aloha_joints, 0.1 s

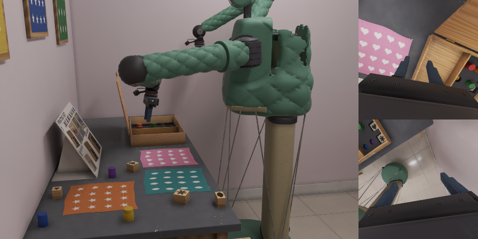R joints 36 136 -50 140 113 -61 11, 321 -586 393, 0 0 -100, 0 -100 0, 110. L joints 86 37 -104 129 -113 84 -63, 570 59 164, 16 7 -98, 38 -93 0, 44. Torso joints 747. Base. Camera 223 1929 635, 9 -97 -24, -100 -9 -1
[1.501, 0.642, -1.822, 2.244, -1.967, 1.458, -1.099, 0.40, 0.629, 2.380, -0.872, 2.442, 1.968, -1.067, 0.197, 1.00, 0.747, 0.000, 0.000, 0.000]

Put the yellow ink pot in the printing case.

[1.507, 0.750, -1.829, 2.277, -1.975, 1.447, -1.138, 0.40, 0.628, 2.379, -0.872, 2.440, 1.967, -1.067, 0.197, 1.00, 0.747, 0.000, 0.000, 0.000]
